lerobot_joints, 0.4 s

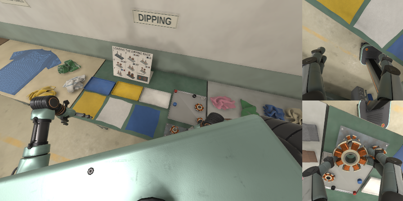R joints -51 49 132 30 -73 -51, 184 -338 169, 0 0 -100, 12 99 0, 71, tips 0 -46 145, 12 42 147, -12 42 146. L joints 4 35 102 36 -103 97, 429 401 233, 0 0 -100, 0 -100 0, 126, tips 0 75 145, 12 -74 147, -12 -74 147. Torso joints 930. Base. Camera 115 -15 874, 47 -11 -88, -23 -97 0
{"right_j1.pos": -50.7, "right_j2.pos": 48.8, "right_j3.pos": 131.6, "right_j4.pos": 30.0, "right_j5.pos": -72.5, "right_j6.pos": -51.4, "right_grip.pos": 56, "right_thumb_x.pos": 0.0, "right_thumb_y.pos": -45.9, "right_thumb_z.pos": 145.1, "right_index_x.pos": 11.5, "right_index_y.pos": 41.9, "right_index_z.pos": 146.6, "right_middle_x.pos": -11.5, "right_middle_y.pos": 42.0, "right_middle_z.pos": 146.5, "left_j1.pos": 3.6, "left_j2.pos": 34.9, "left_j3.pos": 101.8, "left_j4.pos": 35.9, "left_j5.pos": -103.3, "left_j6.pos": 96.9, "left_grip.pos": 100, "left_thumb_x.pos": 0.0, "left_thumb_y.pos": 75.1, "left_thumb_z.pos": 145.5, "left_index_x.pos": 11.5, "left_index_y.pos": -74.1, "left_index_z.pos": 146.5, "left_middle_x.pos": -11.5, "left_middle_y.pos": -74.1, "left_middle_z.pos": 146.5, "t1.pos": 930.5, "forward.pos": 0.0, "left.pos": 0.0, "turn_left.pos": 0.0}

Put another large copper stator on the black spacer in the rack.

{"right_j1.pos": -50.0, "right_j2.pos": 46.6, "right_j3.pos": 130.6, "right_j4.pos": 29.3, "right_j5.pos": -73.0, "right_j6.pos": -53.3, "right_grip.pos": 44, "right_thumb_x.pos": 0.0, "right_thumb_y.pos": -23.4, "right_thumb_z.pos": 142.4, "right_index_x.pos": 11.5, "right_index_y.pos": 23.3, "right_index_z.pos": 143.8, "right_middle_x.pos": -11.5, "right_middle_y.pos": 22.3, "right_middle_z.pos": 143.6, "left_j1.pos": 3.5, "left_j2.pos": 35.0, "left_j3.pos": 101.8, "left_j4.pos": 35.9, "left_j5.pos": -103.2, "left_j6.pos": 96.9, "left_grip.pos": 100, "left_thumb_x.pos": 0.0, "left_thumb_y.pos": 75.2, "left_thumb_z.pos": 145.4, "left_index_x.pos": 11.5, "left_index_y.pos": -74.1, "left_index_z.pos": 146.5, "left_middle_x.pos": -11.5, "left_middle_y.pos": -74.1, "left_middle_z.pos": 146.5, "t1.pos": 930.6, "forward.pos": 0.0, "left.pos": 0.0, "turn_left.pos": 0.0}
